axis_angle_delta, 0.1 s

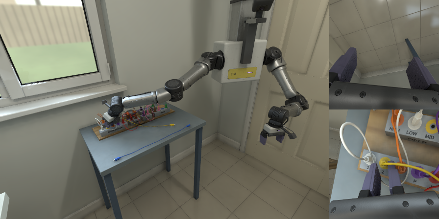R 218 -922 876, -33 -46 -83, -78 63 -4, 17. L 448 8 766, 0 0 -100, 0 -100 0, 94. Base. Camera 1133 -692 1371, -90 12 -43, 15 99 -5

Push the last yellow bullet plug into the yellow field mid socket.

right position: 0.8 2.2 2.4; rotation: 0.64 -0.77 0.04 0.4
left position: 0.0 0.0 0.0
base: 0.0 0.0 0.0
